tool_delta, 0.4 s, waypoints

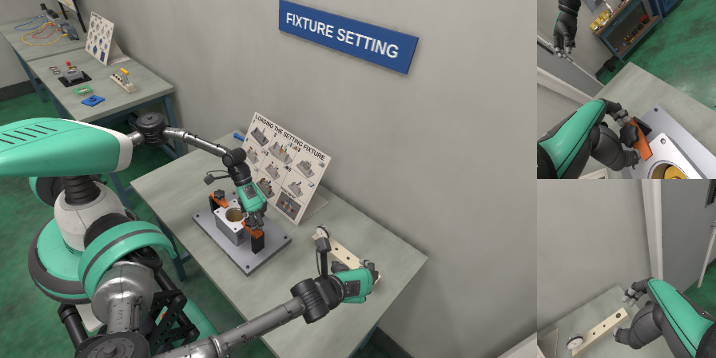R 202 675 413, 10 64 76, 99 -1 -12, 44, tips 15 17 124, 24 76 125, 7 77 125, -10 40 66, -21 39 59. L -61 810 661, 0 100 2, -55 -2 83, 49, tips 15 -15 124, 24 -79 126, 6 -79 125, -10 -40 66, -21 -39 59. Base. Camera 963, 0 68 73, 100 0 0

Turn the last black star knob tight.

R500500501500500500501t500501500i500500501m500500500r500500500l500500500 L500499499502501419501t500501500i500500500m500500501r500500500l500500500 B500500500
